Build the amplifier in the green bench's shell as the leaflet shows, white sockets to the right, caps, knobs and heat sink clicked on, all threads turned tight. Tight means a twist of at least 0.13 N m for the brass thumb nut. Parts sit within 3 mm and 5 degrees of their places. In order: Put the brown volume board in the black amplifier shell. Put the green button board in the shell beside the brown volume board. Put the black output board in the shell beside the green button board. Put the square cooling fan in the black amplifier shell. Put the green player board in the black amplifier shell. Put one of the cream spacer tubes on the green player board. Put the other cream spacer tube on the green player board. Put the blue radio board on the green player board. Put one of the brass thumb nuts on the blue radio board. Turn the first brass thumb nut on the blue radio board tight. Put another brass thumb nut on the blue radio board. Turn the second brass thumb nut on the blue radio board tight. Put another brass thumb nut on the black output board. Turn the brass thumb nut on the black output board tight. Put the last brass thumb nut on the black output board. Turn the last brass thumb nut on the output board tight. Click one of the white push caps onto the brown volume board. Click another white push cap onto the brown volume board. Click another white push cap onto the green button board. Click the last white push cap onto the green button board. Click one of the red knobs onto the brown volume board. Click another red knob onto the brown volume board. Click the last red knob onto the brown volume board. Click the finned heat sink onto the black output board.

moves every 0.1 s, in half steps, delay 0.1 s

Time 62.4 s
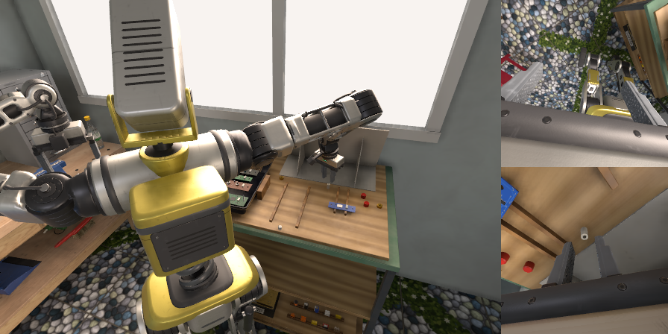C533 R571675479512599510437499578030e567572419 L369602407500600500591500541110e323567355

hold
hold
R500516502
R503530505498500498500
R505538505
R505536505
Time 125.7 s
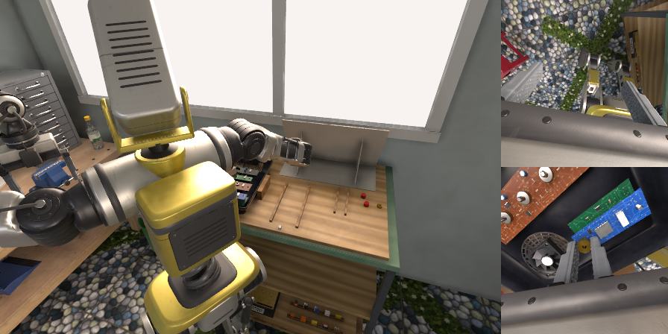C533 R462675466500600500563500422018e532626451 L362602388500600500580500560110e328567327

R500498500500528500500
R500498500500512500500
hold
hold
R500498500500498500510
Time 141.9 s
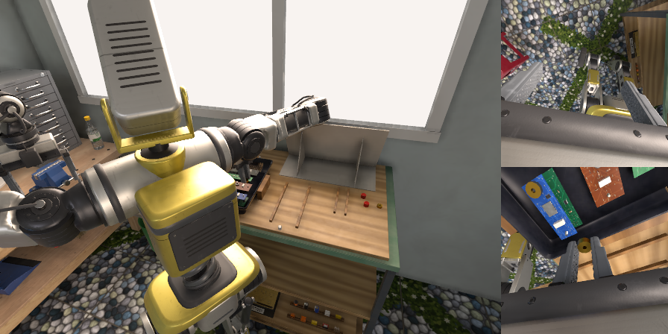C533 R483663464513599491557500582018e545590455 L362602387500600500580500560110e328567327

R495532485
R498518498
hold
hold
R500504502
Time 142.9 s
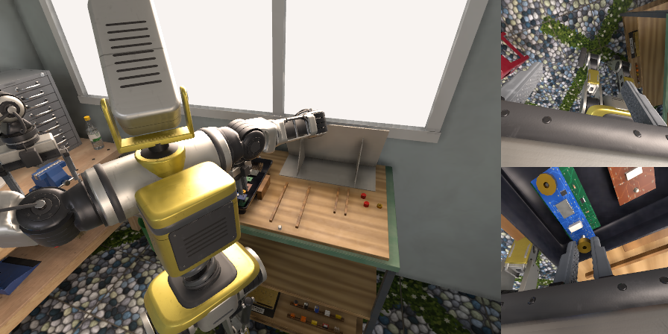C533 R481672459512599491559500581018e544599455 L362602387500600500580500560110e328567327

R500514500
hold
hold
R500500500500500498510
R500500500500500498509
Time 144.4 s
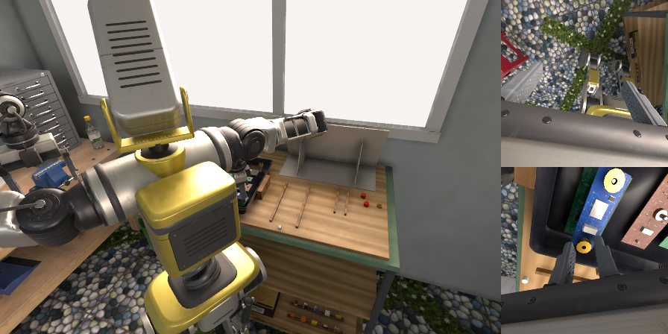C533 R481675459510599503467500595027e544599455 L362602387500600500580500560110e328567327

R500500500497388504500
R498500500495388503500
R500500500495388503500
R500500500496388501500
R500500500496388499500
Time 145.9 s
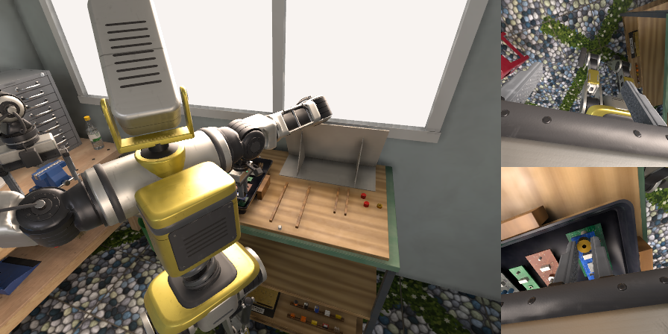C533 R481675459500600499455500411019e545588455 L362602387500600500580500560110e328567327

R502500500502512500500
R502500500500538500500
R502500500500576500500
R500500500500600500500
R500500500498608500500
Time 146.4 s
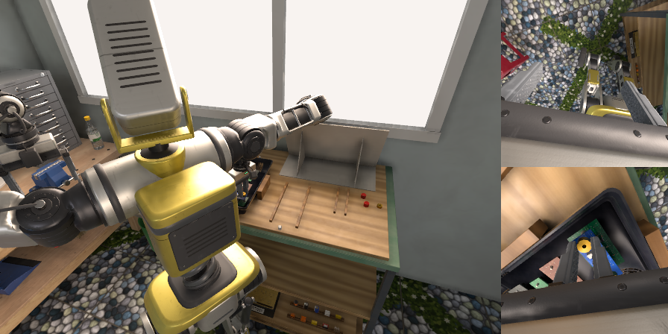C533 R481675459500600500423500436019e545587455 L362602387500600500580500560110e328567327

R500500500498610500500
R500500500500610500500
R500500500500610500500
R498500500500610500500
R498500500500610500500
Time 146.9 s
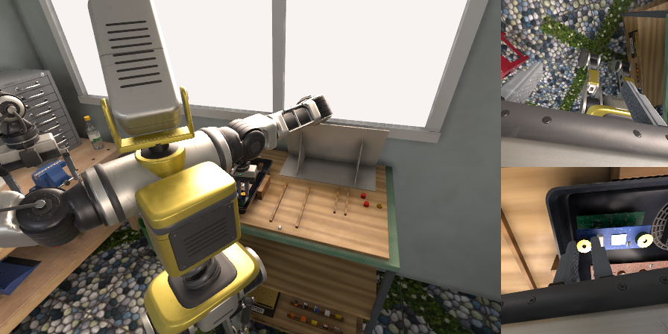C533 R481675459500600500405500532019e545587455 L362602387500600500580500560110e328567327

R498500500500610500500
R498500500500610502500
R498500500500610502500
R498500502500610500500
R496500501500610500500
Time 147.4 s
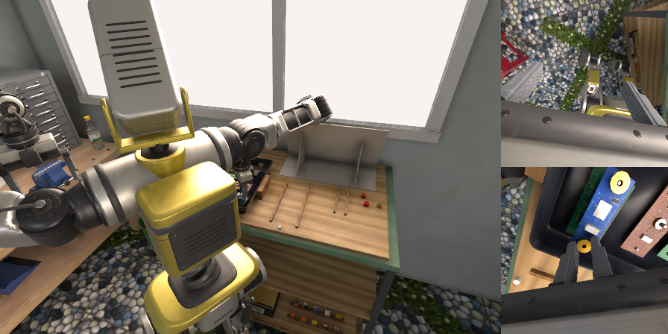C533 R481675459500600500478500598019e545587455 L362602387500600500580500560110e328567327

R496500501500610500500
R496500501500610502500
R497500504502610502500
R497500504502610500500
R497500504500610500500
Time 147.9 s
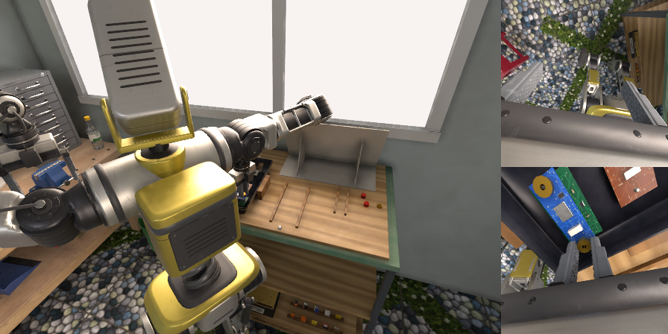C533 R481675459500600499572500570019e545587455 L362602387500600500580500560110e328567327

R497500504500610500500
R497500504502610500500
R497500504502610500500
R499500504502610500500
R499500504500610500500
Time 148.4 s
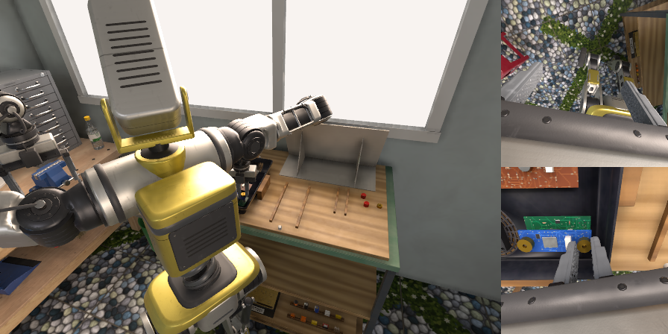C533 R481675459500600499597500475019e545587455 L362602387500600500580500560110e328567327

R499500504500608500500
R499500504500610500500
R499500504500592498500
R501500504500560498500
R502500502502530500500
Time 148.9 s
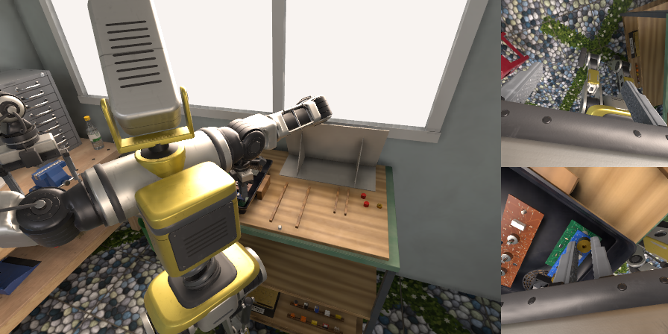C533 R481675459500600499539499408019e545587455 L362602387500600500580500560110e328567327

hold
R502500502500502500500
hold
hold
R502500502500500498510
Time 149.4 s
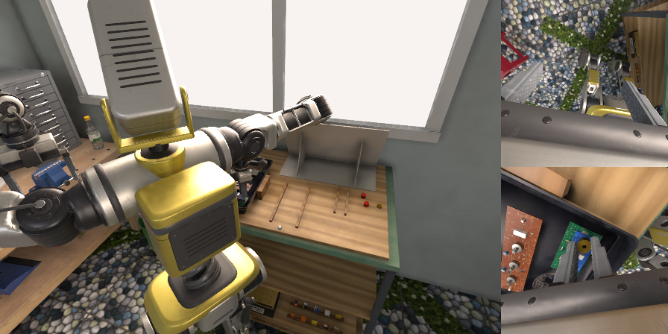C533 R481675459499600499530500405019e545587455 L362602387500600500580500560110e328567327

R502500502500500498508
hold
hold
R498500500500494500500
R498500500500488500500
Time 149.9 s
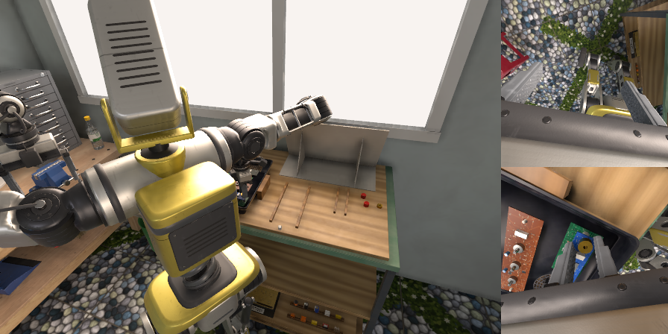C533 R481675459500600500531500405027e545587455 L362602387500600500580500560110e328567327

R500500500500464500500
R500500500500424500500
R500500500500398500500
R500500500500392502500
R500500500500390502500
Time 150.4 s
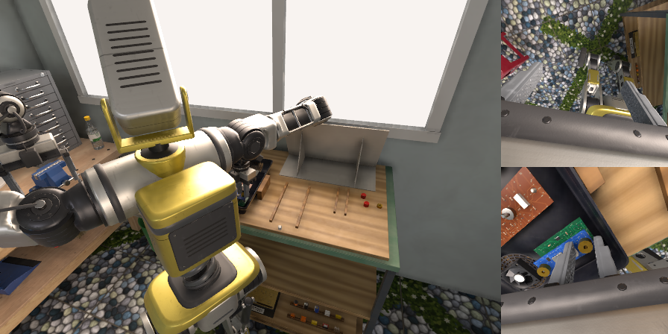C533 R481675459500600500579500439027e545588455 L362602387500600500580500560110e328567327

R500500500502390500500
R500500500502390500500
R500500500500390500500
R500500500500390500500
R500500500500390500500
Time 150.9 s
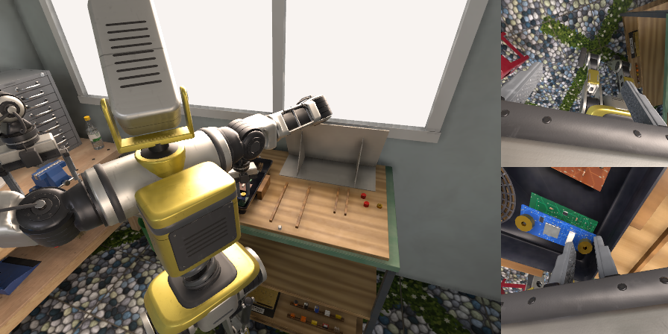C533 R481675459500600500593500536027e545587455 L362602387500600500580500560110e328567327

R500500500500390500500
R500500500500392500500
R500500500500392500500
R500500500500390500500
R500500500500390500500
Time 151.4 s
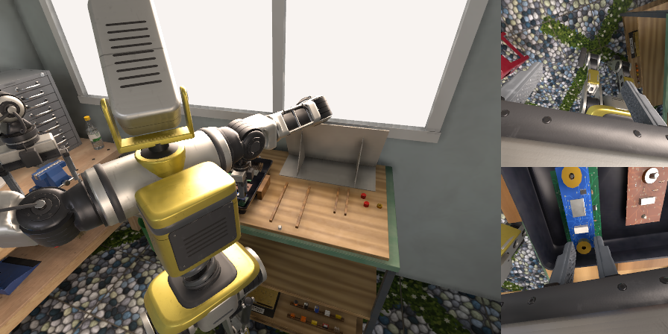C533 R481675459500600500518500598027e545588455 L362602387500600500580500560110e328567327

R500500500500390502500
R500500500500390502500
R500500500502390500500
R500500500502390500500
R500500500500390500500
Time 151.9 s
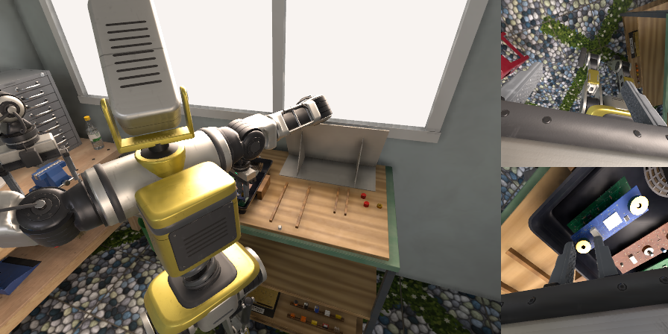C533 R481675459500600500425500567027e545587455 L362602387500600500580500560110e328567327

R500500500500390500500
R500500500500390500500
R500500500500390500500
R500500500500390498500
R500500500500390500500
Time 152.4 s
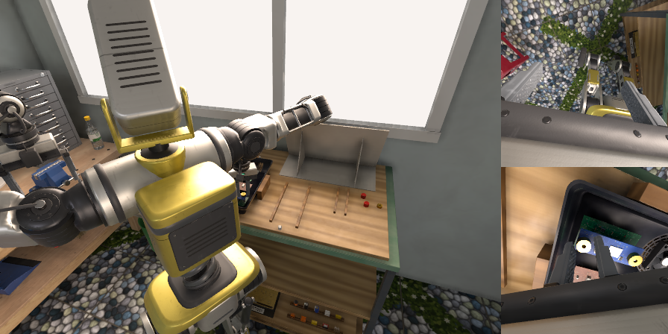C533 R481675459500600500404500471027e545587455 L362602387500600500580500560110e328567327

R500500500500390500500
R500500500502410500500
R500500500500442500500
R500500500500470500486
R500500500500488500500
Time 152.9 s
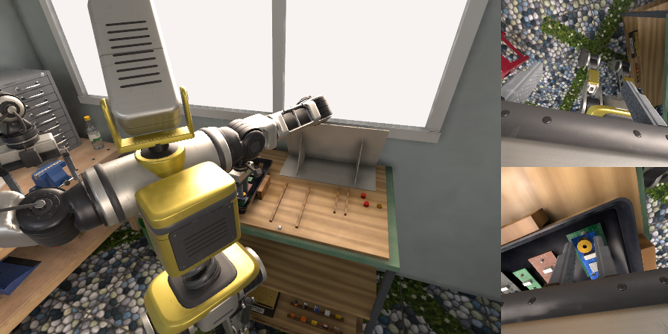C533 R481675459500600500452500412027e545587455 L362602387500600500580500560110e328567327

hold
hold
R500500500500506500500
R500500500500512500500
R500500500500536500500
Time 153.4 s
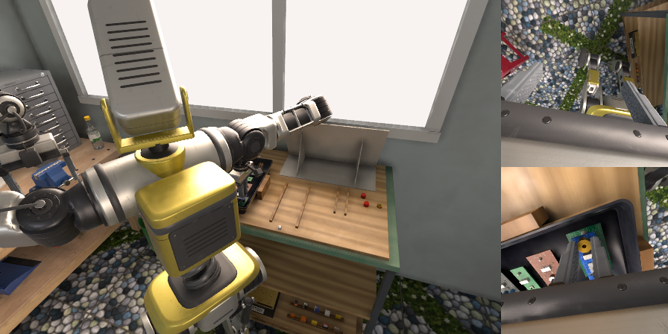C533 R481675459500600500452500412018e545587455 L362602387500600500580500560110e328567327

R500500500500574500500
R500500500500602500500
R500500500500610500500
R500500500500610500500
R500500500500610500500
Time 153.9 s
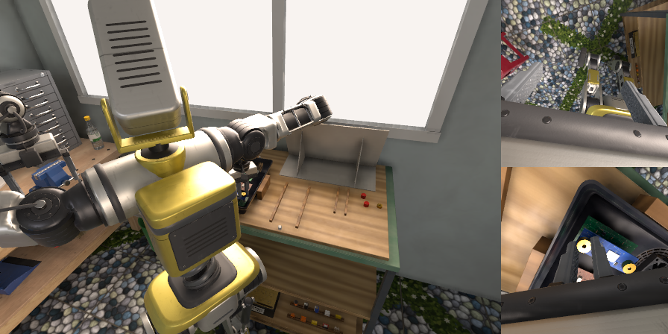C533 R481675459500600500404500471018e545587455 L362602387500600500580500560110e328567327

R500500500500610500500
R498500500500610500500
R498498500500610500500
R498498500500610502500
R498498500500610502500
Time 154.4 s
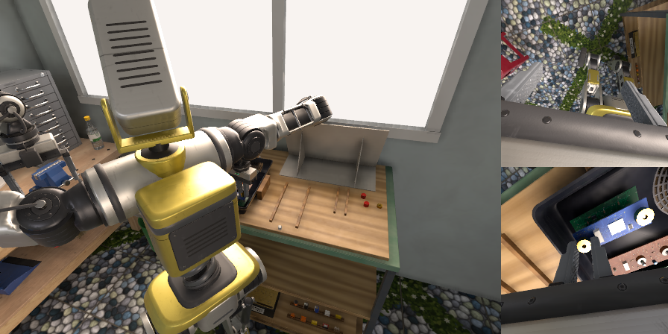C533 R481675459500600500426500567018e545588455 L362602388500600500580500560110e328567327

R498498500500610500500
R498498502500610500500
R500498502500610500500
R500498502500610500500
R500498502500610500500
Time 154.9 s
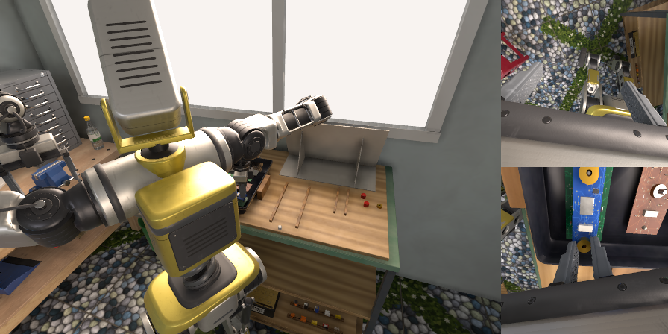C533 R481675459500600500519500598018e545587455 L362602387500600500580500560110e328567327

R500498502500610500500
R499498504500610500500
R499498504500610500500
R500498502500610498500
R500498502500610498500
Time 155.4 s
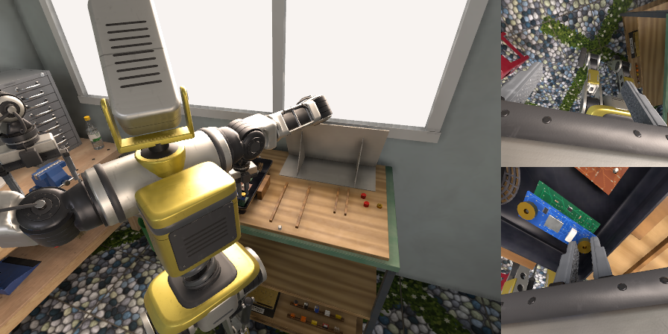C533 R481675459500600499594501535018e545587455 L362602387500600500580500560110e328567327

R500498502500610500500
R500498502502610500500
R500500500500608500500
R500498500500608500500
R500498500500610500500
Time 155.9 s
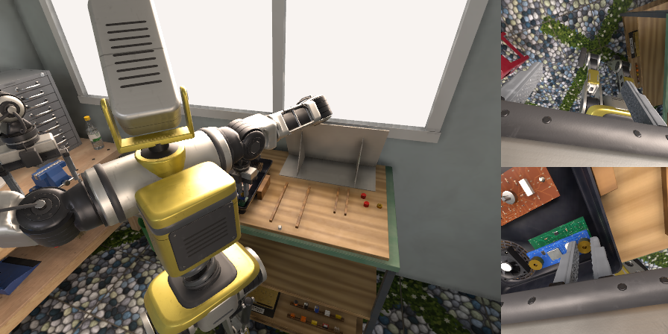C533 R481675459500600500579500439018e545587455 L362602387500600500580500560110e328567327

R500498500500592500500
R500498500500560500500
R500498500500530500500
R500498500500512500500
hold
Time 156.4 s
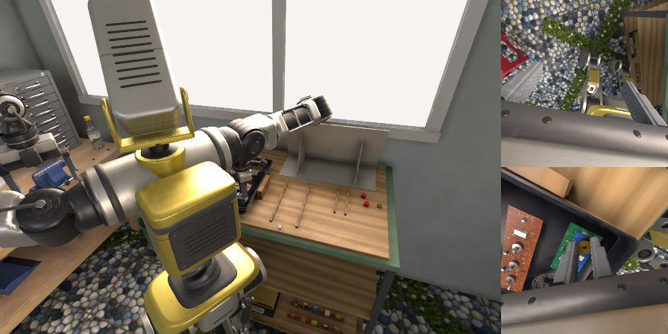C533 R481675459500600500531500405018e545587455 L362602387500600500580500560110e328567327

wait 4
R500496502
hold
hold
hold
R500498502500500500510
R500498502500500500509
hold
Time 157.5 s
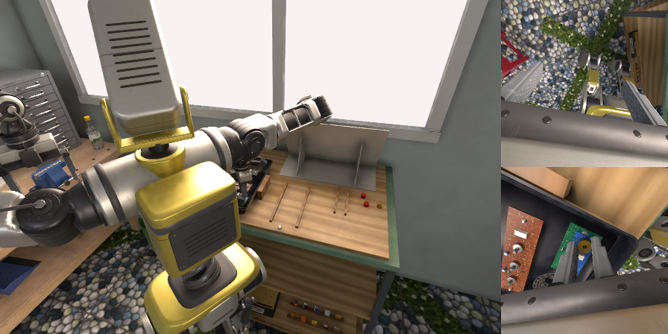C533 R481675460500600500531500405027e545587455 L362602387500600500580500560110e328567327

hold
R500500498500496500500
R500500498500488500500
R500500498500462500500
R500500500500424500500
R500500500500400500500
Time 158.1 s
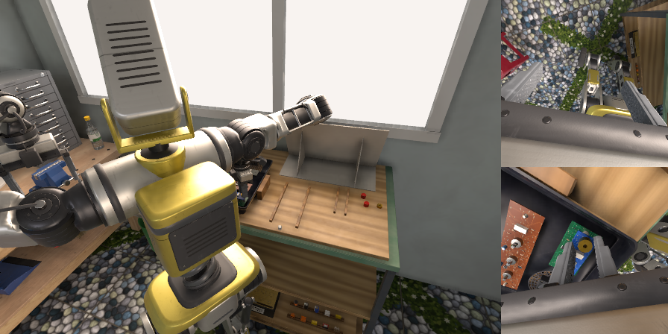C533 R481674459500600500543500410027e545587455 L362602387500600500580500560110e328567327

R500500500500392500500
R500500500500390500500
R500500500502390500500
R500500500502390500500
R500500500500390500500
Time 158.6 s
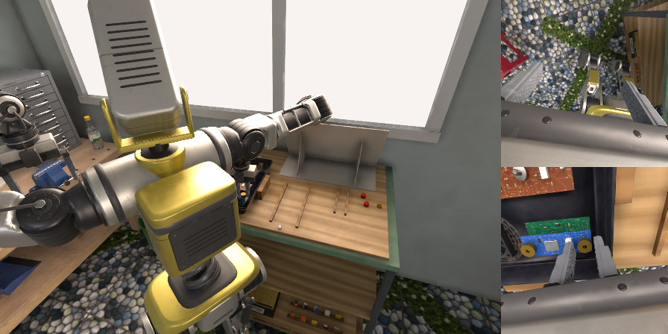C533 R481674459500600500599500486027e545587455 L362602387500600500580500560110e328567327

R500500500500390500500
R500500500500390500500
R500500500500390500500
R500500500500390500500
R500500500500390500500
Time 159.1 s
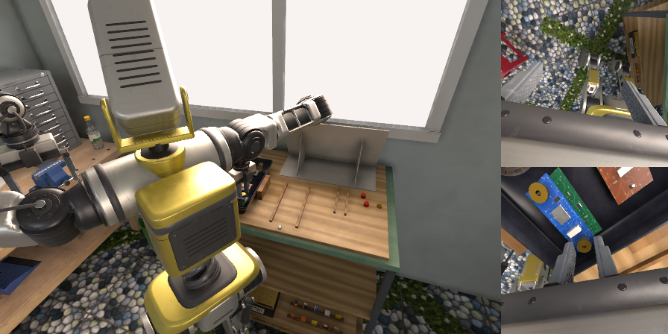C533 R481674459500600500564500577027e545587455 L362602387500600500580500560110e328567327

R500500500500390500500
R500500500500392500500
R500500500500392502500
R500500500500390502500
R500500500500390500500
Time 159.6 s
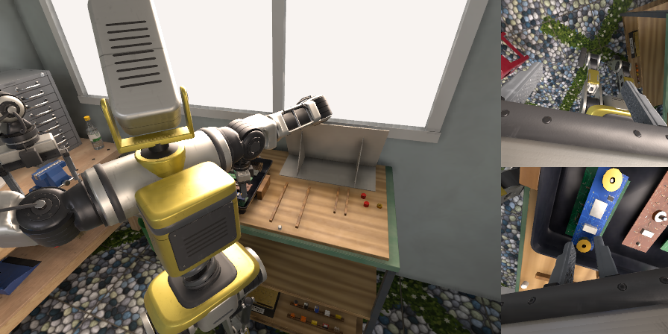C533 R481674459500600500468500595027e545587455 L362602387500600500580500560110e328567327

R500500500502390500500
R500500500502390500500
R500500500500390500500
R500500500500390500500
R500500500500390500500
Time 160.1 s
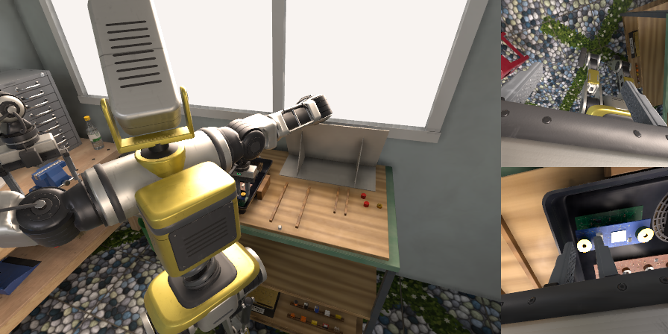C533 R481674459500600500402500521027e545587455 L362602387500600500580500560110e328567327

R500500500500390498500
R500500500500390500500
R500500500500390500500
R500500500500408500500
R500500500500442500500
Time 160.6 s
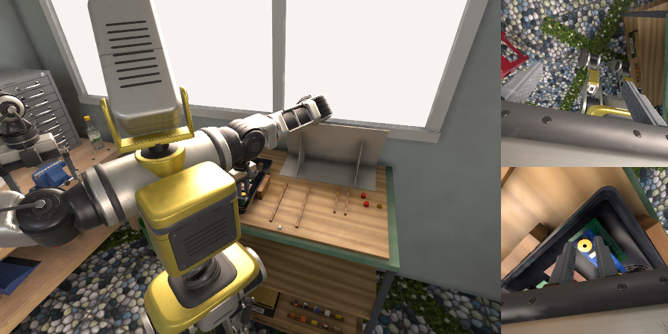C533 R481674459500600500431500428027e545587455 L362602387500600500580500560110e328567327

R500500500500470500486
hold
R500500500
hold
R500500502502504500500
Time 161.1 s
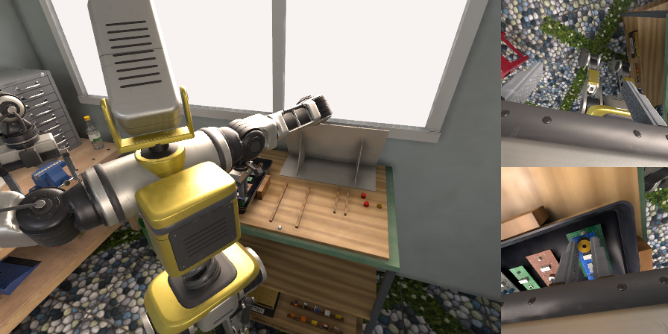C533 R481674459500600499455500411018e545587455 L362602387500600500580500560110e328567327

R500500502500512500500
R500500502500538500500
R500500502500576500500
R500500502500600500500
R500500502500608500500
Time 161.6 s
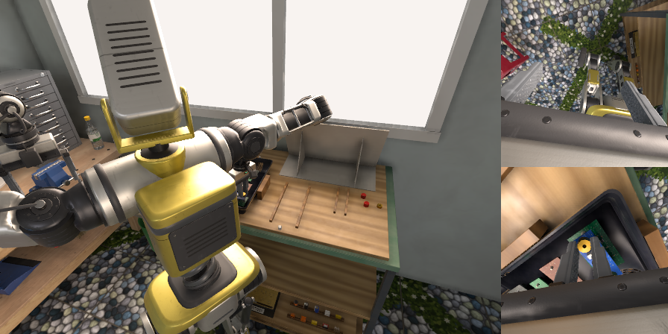C533 R481674459500600500423500436018e545587455 L362602387500600500580500560110e328567327

R500500502500610500500
R500500502500610500500
R500500502500610500500
R500500502500610500500
R500500502500610500500
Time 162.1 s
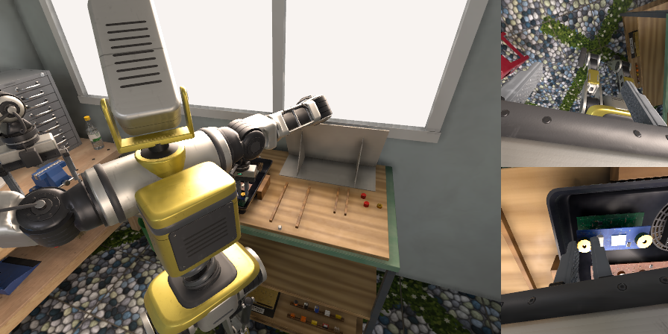C533 R481675459500600499405500531018e545587455 L362602387500600500580500560110e328567327

R500500502500610500500
R500500502500610500500
R500500502500610498500
R500500502500610498500
R500500502500610500500
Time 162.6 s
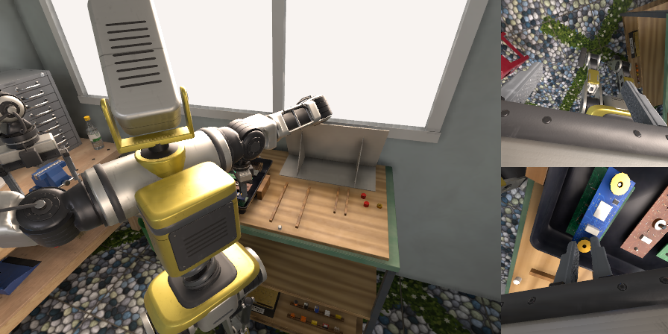C533 R481675459500600500478501597018e545587455 L362602387500600500580500560110e328567327

R500500502500610500500
R500500502500610500500
R500500502500610500500
R500500502500610500500
R500500502500610500500
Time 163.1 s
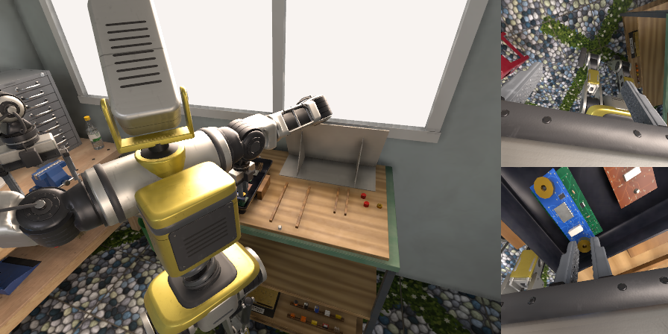C533 R481675459500600499572500570018e545587455 L362602387500600500580500560110e328567327

R500500502500610500500
R500500502500610500500
R500500502500610500500
R500498502500610498500
R500498502500610498500
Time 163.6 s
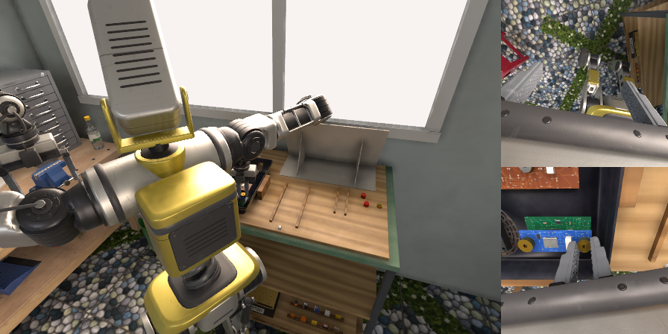C533 R481675459500600500597500475018e545587455 L362602387500600500580500560110e328567327

R500498502500610500500
R500498502500610500500
R500498502500592500500
R500498502500560500500
R500498502500530500500
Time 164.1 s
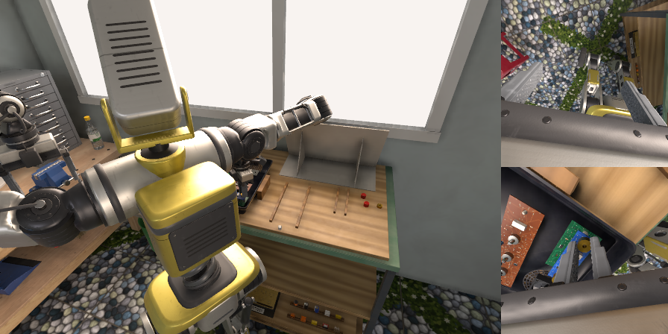C533 R481675459500600499538500408018e545587455 L362602387500600500580500560110e328567327

hold
hold
R500498502502500500510
R500498502502500500509
hold
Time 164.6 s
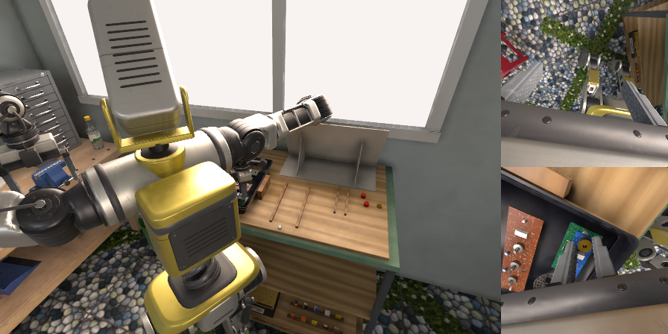C533 R481674460500600500530500405028e545587455 L362602387500600500580500560110e328567327

hold
R500500498498498500500
R500500498498492500500
R500502500500478500500
R500502500502444500500
R500500500500410500500
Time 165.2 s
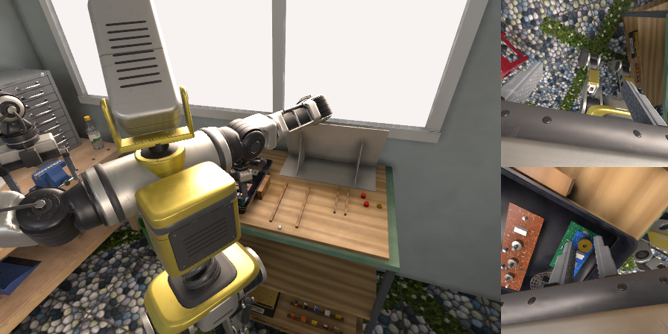C533 R481674459500600500538500407027e545587455 L362602387500600500580500560110e328567327

R500500500500394500500
R500500500500390500500
R502500500502390500500
R500500500502390500500
R500500500500390500500
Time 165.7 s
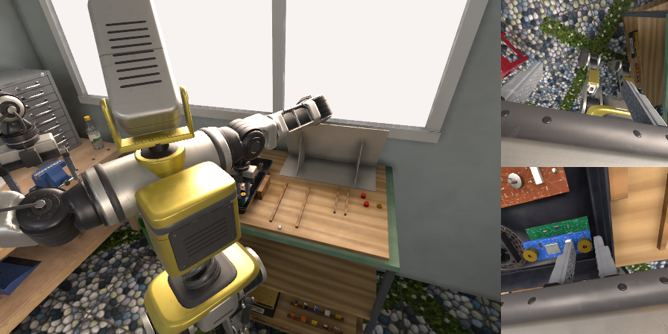C533 R481675459500600500597500475027e545587455 L362602387500600500580500560110e328567327

R500500500500390500500
R500500500500390500500
R500500500500390500500
R500500500500390500500
R500500500502390500500
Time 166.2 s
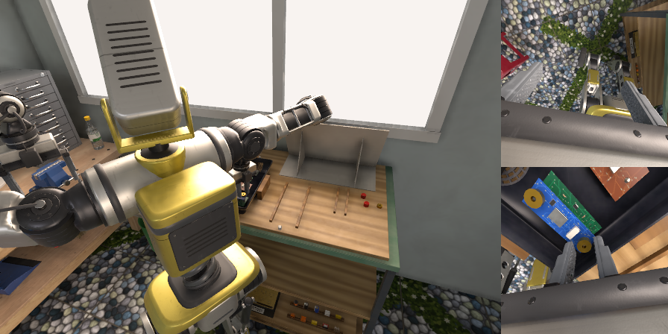C533 R481675459500600500571500570027e545587455 L362602387500600500580500560110e328567327

R500500500502390500500
R500500500500390500500
R500500500500390500500
R500500500500390500500
R500500500500390500500
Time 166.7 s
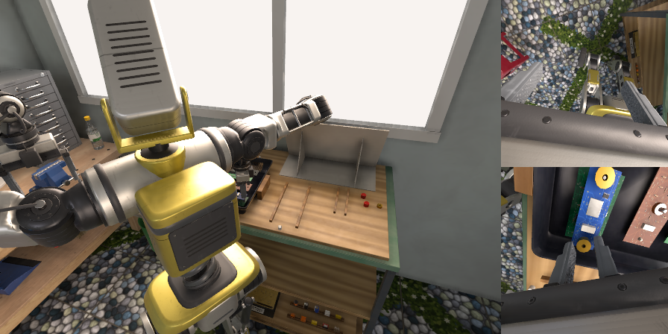C533 R481675459500600500477500597027e545587455 L362602387500600500580500560110e328567327

R500500500500392500500
R500500500500392500500
R500500500500390500500
R500500500500390500500
R500500500500390500500
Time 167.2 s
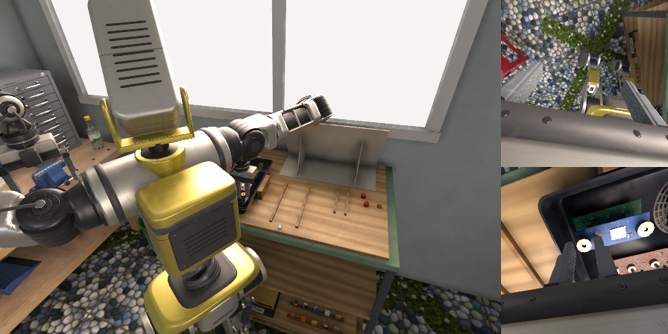C533 R481675459500600500405500531027e545587455 L362602387500600500580500560110e328567327

R500500500500390500500
R500500500500390500500
R500500500502390500500
R500500500502396500500
R500500500500424500500
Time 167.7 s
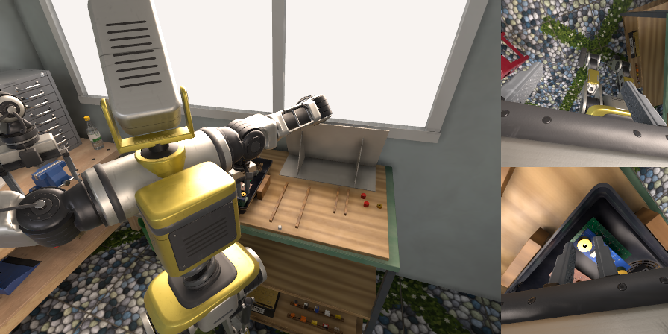C533 R481675459500600500424500435027e545587455 L362602387500600500580500560110e328567327

R500500500500456500486
R500500500500480500500
hold
hold
R502500502500502498500
